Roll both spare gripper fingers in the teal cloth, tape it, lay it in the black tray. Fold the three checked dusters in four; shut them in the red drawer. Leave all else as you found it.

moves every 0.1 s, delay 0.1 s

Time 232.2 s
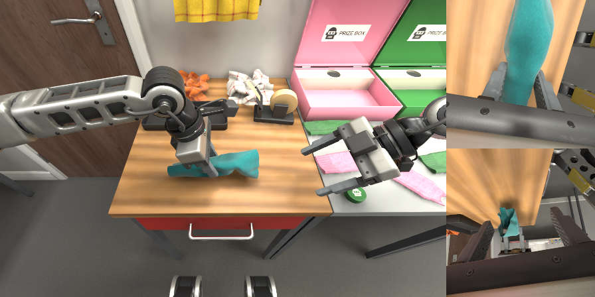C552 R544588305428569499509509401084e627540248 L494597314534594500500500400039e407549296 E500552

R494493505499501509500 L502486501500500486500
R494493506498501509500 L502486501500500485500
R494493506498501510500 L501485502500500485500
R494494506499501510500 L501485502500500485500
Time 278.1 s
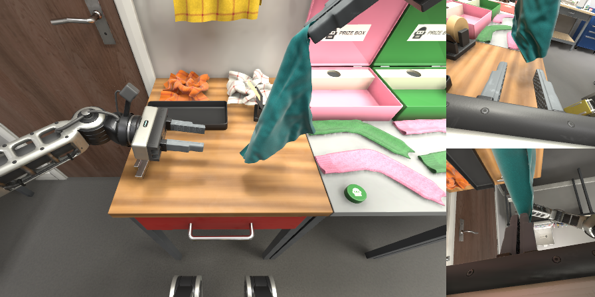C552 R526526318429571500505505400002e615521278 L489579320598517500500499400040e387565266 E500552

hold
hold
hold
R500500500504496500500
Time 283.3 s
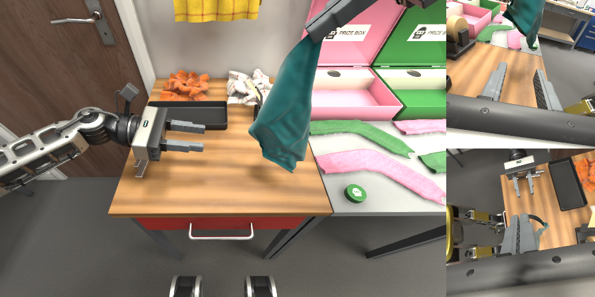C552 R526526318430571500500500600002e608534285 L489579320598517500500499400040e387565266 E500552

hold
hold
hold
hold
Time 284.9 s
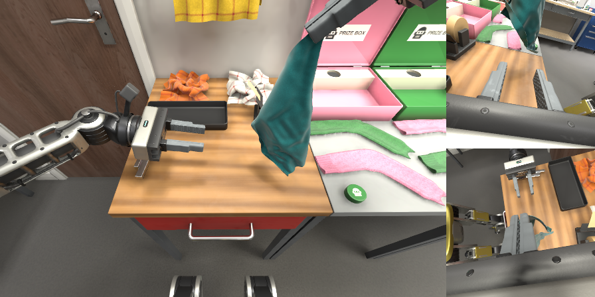C552 R526526318430571500500500600002e608534285 L489579320598517500500499400040e387565266 E500552

hold
hold
hold
hold
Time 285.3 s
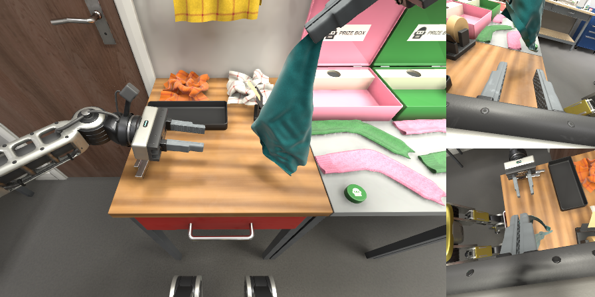C552 R526526318430571500500500600002e608534285 L489579320598517500500499400040e387565266 E500552

hold
hold
hold
hold
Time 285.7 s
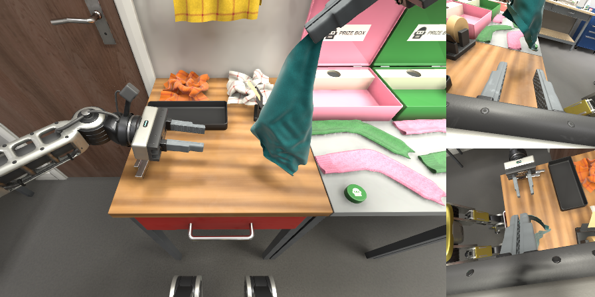C552 R526526318430571500500500600002e608534285 L489579320598517500500499400040e387565266 E500552

hold
hold
hold
hold
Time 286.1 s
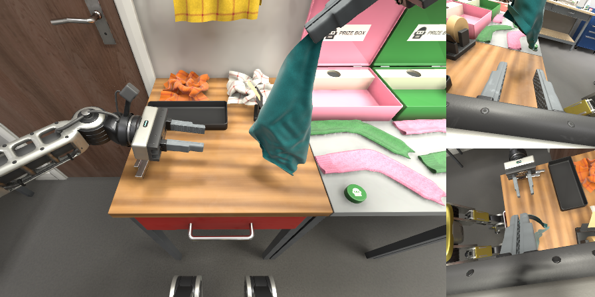C552 R526526318430571500500500600002e608534285 L489579320598517500500499400040e387565266 E500552

hold
hold
hold
hold
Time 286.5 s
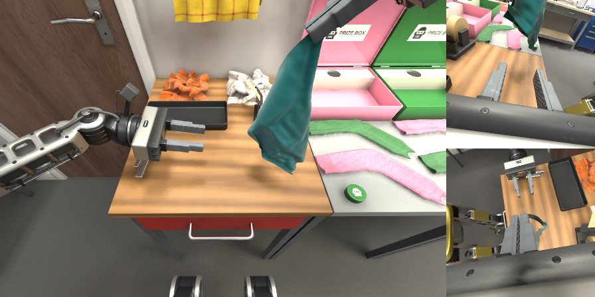C552 R526526318430571500500500600002e608534285 L489579320598517500500499400040e387565266 E500552

hold
hold
hold
L504485500500500504496
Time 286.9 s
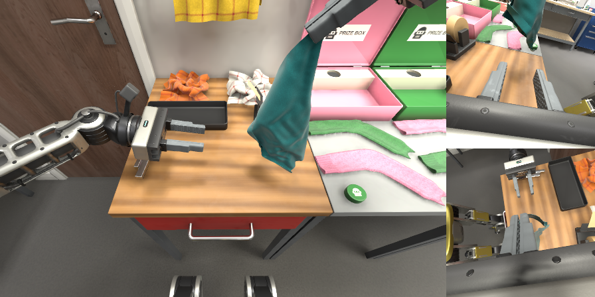C552 R526526318430571500500500600002e608534285 L489579320598517500500499400040e387565266 E500552

L508470500500500509500
L509463499501500511500
L508464499501500510500
L508464499500500510500
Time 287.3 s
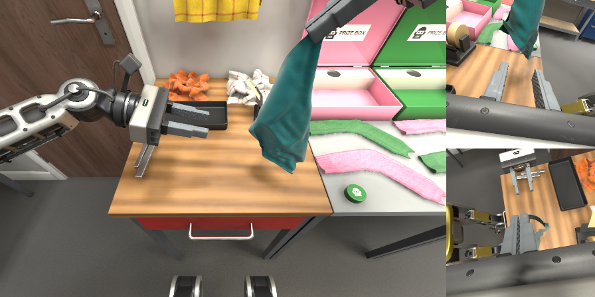C552 R526526318430571500500500600002e608534285 L492567320596529501501500400036e386557271 E500552

L509464499500500510500
R500500500 L510465500500500511500
L511467499500501510500
L513471499500500509500
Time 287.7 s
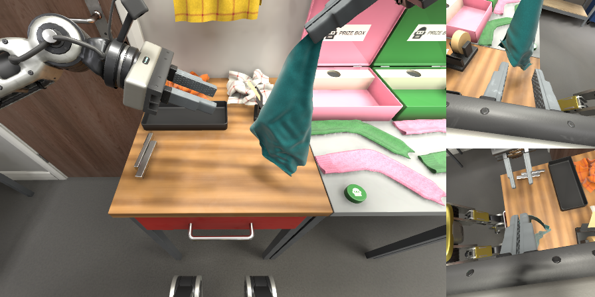C552 R526526318430571500500500600002e608534285 L496552320590544500500501400036e387545280 E500552

L516474499500500508500
L518476499500500508500
L519477499500500508500e520473521
L519477499500500508500
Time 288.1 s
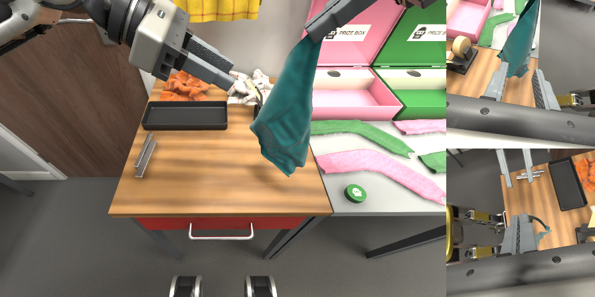C552 R526526318430571500500500600002e608534285 L503541320584555500500500400036e394535290 E500552

L519478499500500508500
L518478499500500507500
L518478499500500507500
L518481499500500508500
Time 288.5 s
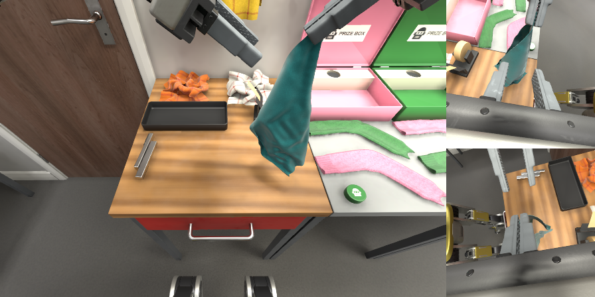C552 R526527318430571500500500600002e609535285 L511531319577564500500500400036e404524297 E500552

L517484499500500508500
L514491499
L511498500
L509504500
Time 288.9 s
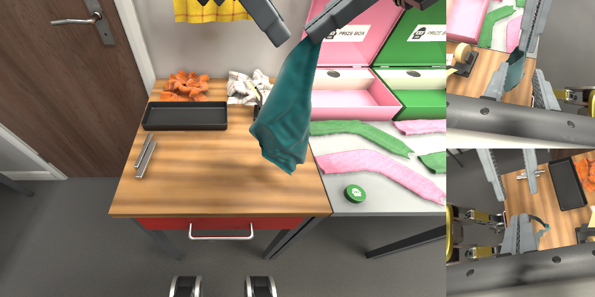C552 R526527318430571500500500600002e608535285 L518526319571571500500500400036e414515302 E500552

L509507500
L509508500
L508508500
L508508500
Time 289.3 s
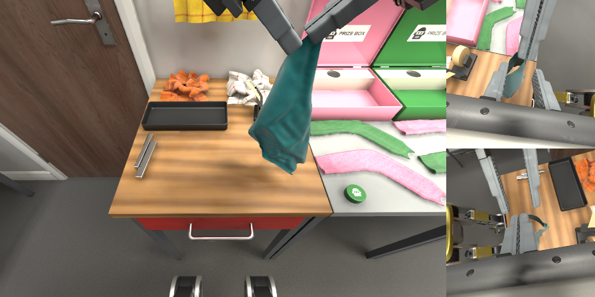C552 R526527318430571500500500600002e609535285 L522529319571571500500500400036e417516303 E500552

L508508499
L508508500
L508507500
L505504500
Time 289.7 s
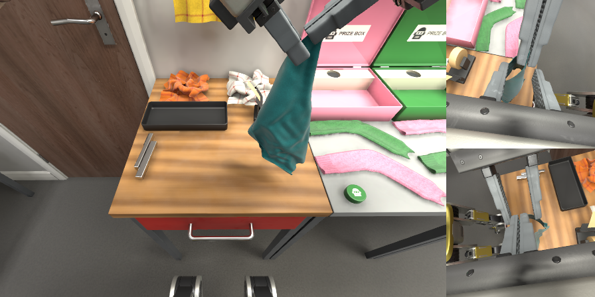C552 R526527318430571500500500600002e609535285 L526532319571570500500500400036e420517304 E500552

hold
hold
L500500500
hold
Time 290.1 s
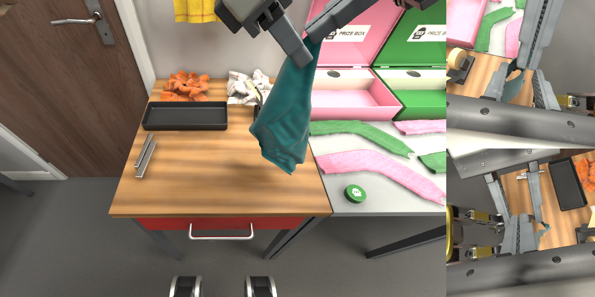C552 R526527318430571500500500600002e609535285 L526533319571570500500500400036e420517304 E500552

hold
hold
hold
hold
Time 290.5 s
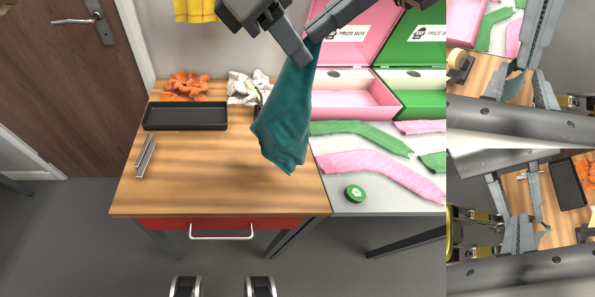C552 R526527318430571500500500600002e609535285 L526533319571570500500500400036e420517304 E500552

hold
hold
hold
hold
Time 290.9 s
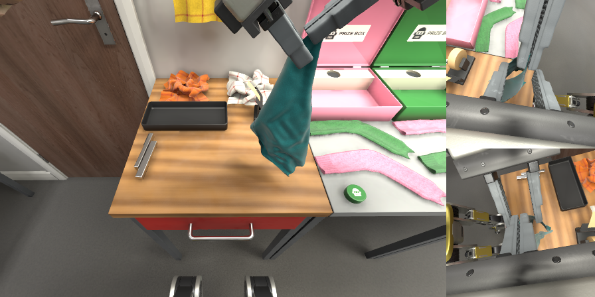C552 R526527318430571500500500600002e609535285 L526533319571570500500500400036e420517304 E500552

hold
hold
hold
L500500500500500500464
L500501499
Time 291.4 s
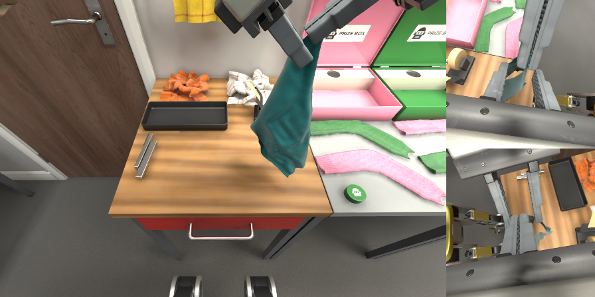C552 R526527318430571500500500600002e609535285 L526533319571570500500500400034e420517304 E500552

hold
L500501500500499501500
L500501499
hold
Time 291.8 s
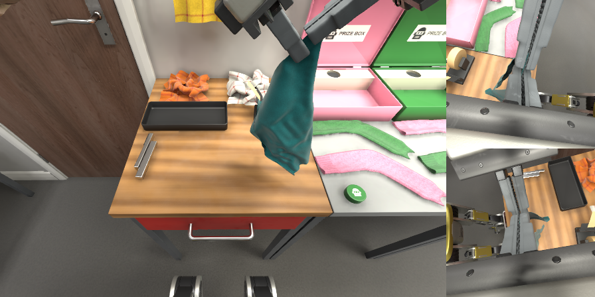C552 R526527318430571500500500600002e609535285 L526533318570571500500500400002e420517304 E500552

hold
hold
hold
hold
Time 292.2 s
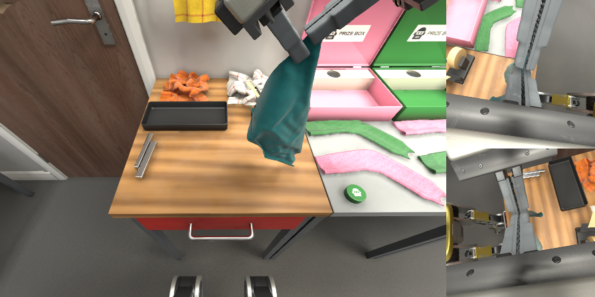C552 R526527318430571500500500600002e609535285 L526533318570571501500500400002e420516304 E500552

hold
hold
hold
hold
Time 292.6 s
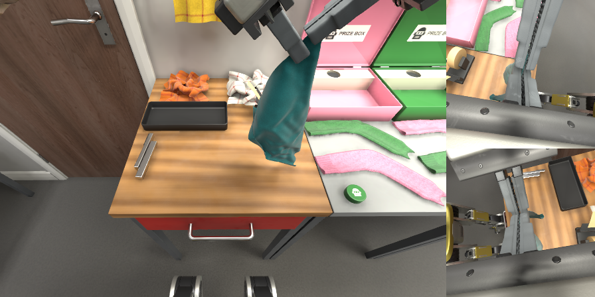C552 R526527318430571500500500600002e609535285 L526533318570571501500500400002e420516304 E500552

hold
hold
hold
hold
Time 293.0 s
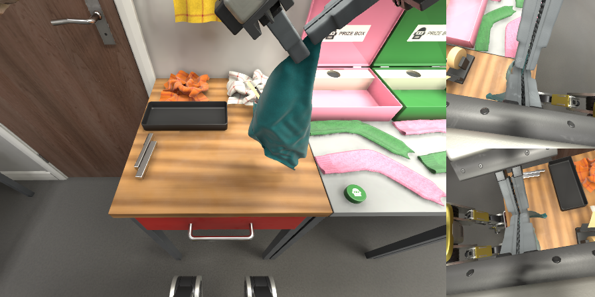C552 R526527318430571500500500600002e609535285 L526533318570571501500500400002e420516304 E500552

hold
hold
hold
hold
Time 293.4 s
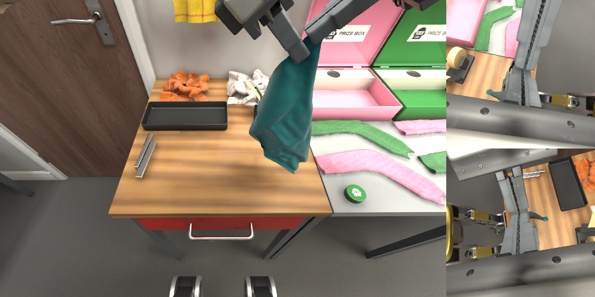C552 R526527318430571500500500600002e609535285 L526533318570571501500500400002e420516304 E500552

hold
hold
hold
hold
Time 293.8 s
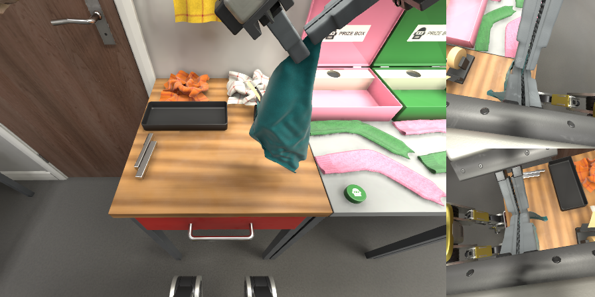C552 R526527318430571500500500600002e609535285 L526533318570571501500500400002e420516304 E500552

hold
hold
hold
hold
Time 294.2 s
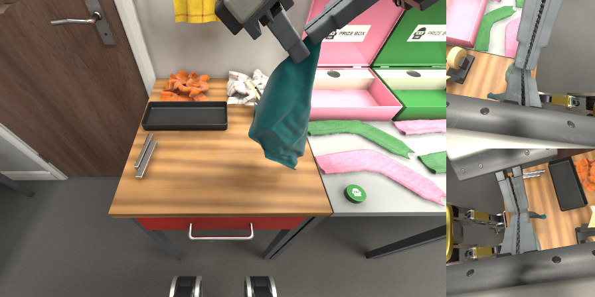C552 R526527318430571500500500600002e609535285 L526533318570571501500500400002e420516304 E500552

hold
hold
hold
hold
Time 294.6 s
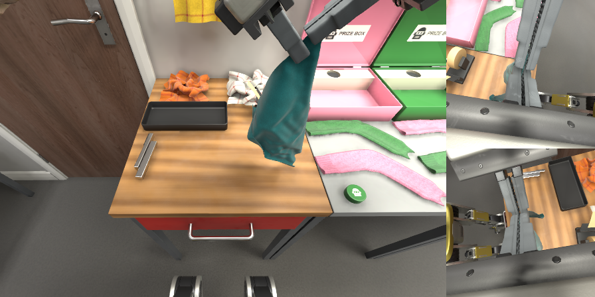C552 R526527318430571500500500600002e609535285 L526533318570571501500500400002e420516304 E500552

hold
hold
L500500500500500500509
hold
hold
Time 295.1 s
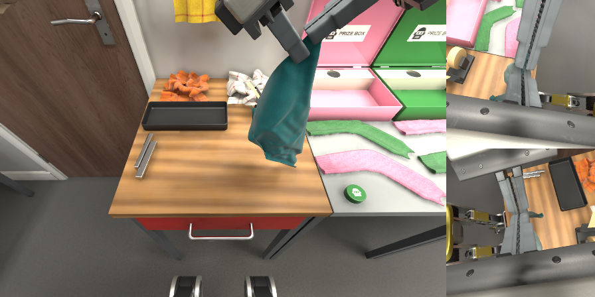C552 R526527318430571500500500600002e609535285 L526533318570571501500500400002e420516304 E500552

hold
hold
hold
hold
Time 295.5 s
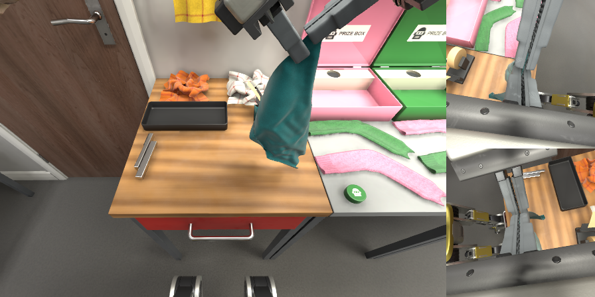C552 R526527318430571500500500600002e609535285 L526533318570571501500500400002e420516304 E500552

L497503500
L493507500
L491509500
L491509500
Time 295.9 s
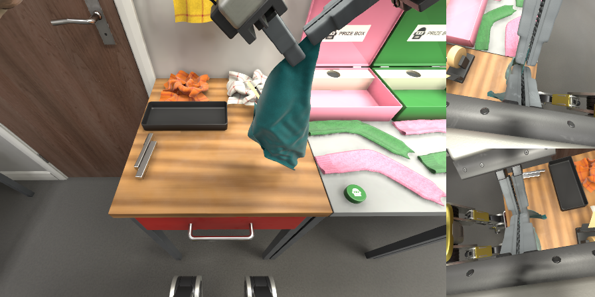C552 R526527318430571500500500600002e609535285 L524534318571571501500500400002e419517304 E500552

L492509500
L492509500
L492509500
L492509500
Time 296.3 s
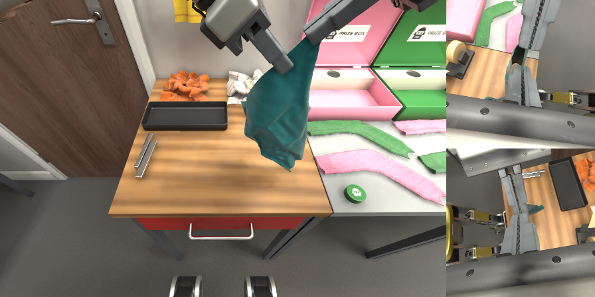C552 R526527318430571500500500600002e608535285 L521537318571571501500500400002e415520303 E500552

L491510501
L491510500
L491509500
L491509500
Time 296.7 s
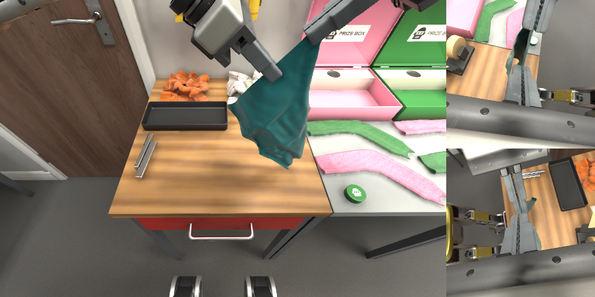C552 R526527318430571500500500600002e609535285 L518541318571570501500500400002e412522302 E500552

L492510500
L492510500499500500500
L491509500
L491509500
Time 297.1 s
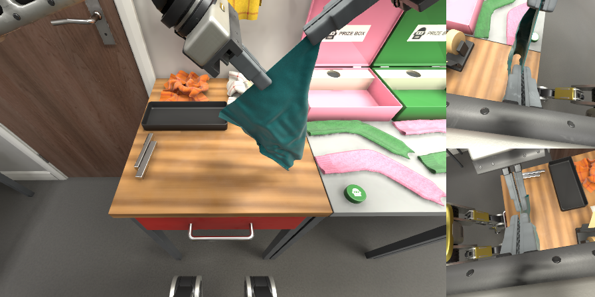C552 R526527318430571500500500600002e608535285 L515544318571570500500500400002e409524300 E500552

L491509500
L492509500
L492509501
L492509501
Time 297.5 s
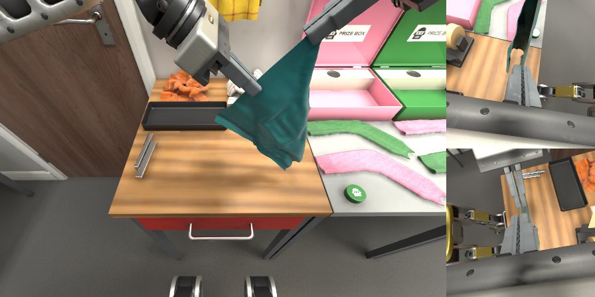C552 R526527318430571500500500600002e608535285 L512547318571570500500500400002e406527299 E500552

L494506500
hold
hold
hold
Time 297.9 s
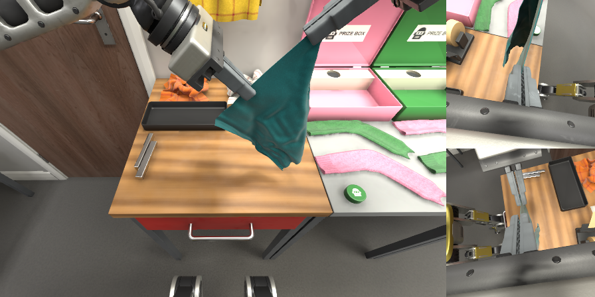C552 R526527318430571500500500600002e608535285 L510549318571570500500500400002e404528298 E500552

hold
hold
hold
L496505500
L493508500500500501500
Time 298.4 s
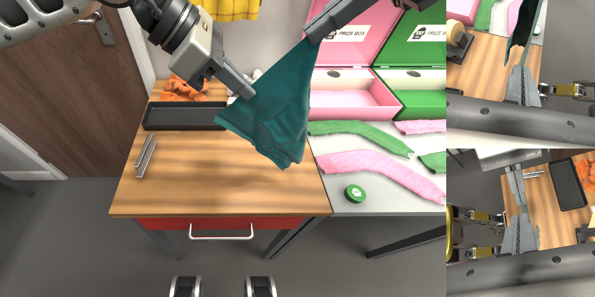C552 R526527318430571500500500600002e608535285 L510549318571570500500500400002e404528298 E500552

L492509500
L492509500
L491509500
L491509500
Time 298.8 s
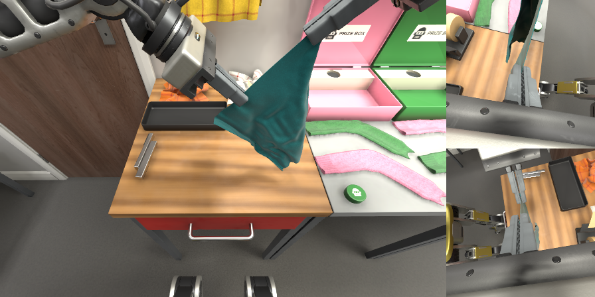C552 R526527318430571500500500600002e608535285 L507552318571570500500500400002e401530295 E500552

L492509501e493500495
L492509501
L492509500
L491509500500500501500
